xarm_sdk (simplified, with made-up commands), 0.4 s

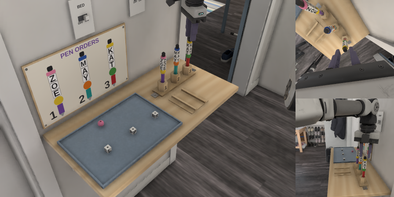R 696 -112 180, 0 0 -100, 87 -48 0, 29. Camera 170 684 670, 52 -56 -65, -73 -68 -1
arm.set_servo_cartesian([695.7, -112.2, 179.9, 180.0, -0.1, 61.0])
arm.set_gripper_position(222)

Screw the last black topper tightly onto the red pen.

arm.set_servo_cartesian([636.8, -92.6, 225.5, 179.9, -0.1, 61.0])
